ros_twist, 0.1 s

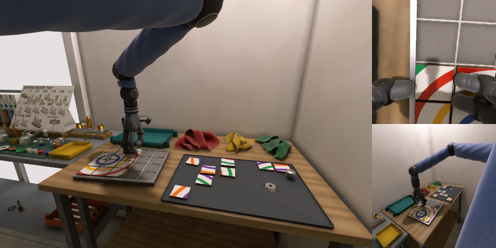R 710 51 37, 1 0 -100, -90 -44 -1, 50, tips 0 -37 161, 15 36 162, -15 36 162. Base. Camera 225 -571 390, 79 54 -29, 56 -83 -1

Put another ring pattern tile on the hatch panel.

twist: {linear: {x: 0.025, y: -0.053, z: 0.100}, angular: {x: 0.01, y: 0.00, z: -0.26}}
gripper: {position: 0.050}
thumb: {thumb_x: 0.000, thumb_y: 0.000, thumb_z: 0.000}
index: {index_x: 0.000, index_y: 0.000, index_z: 0.000}
middle: {middle_x: 0.000, middle_y: 0.000, middle_z: 0.000}
cmd_vel: {linear: {x: 0.000, y: 0.000}, angular: {z: 0.00}}
